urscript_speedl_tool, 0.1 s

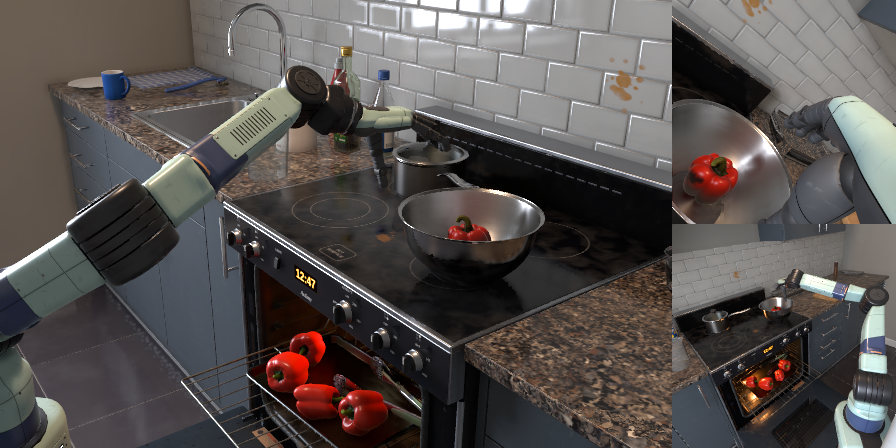R 123 389 1198, 47 88 10, 83 -47 30, 96, tips 15 -11 123, 21 105 124, 4 105 125, -12 106 122, -28 104 103. Camera 1151, 0 39 92, 100 1 0

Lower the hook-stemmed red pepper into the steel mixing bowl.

halt
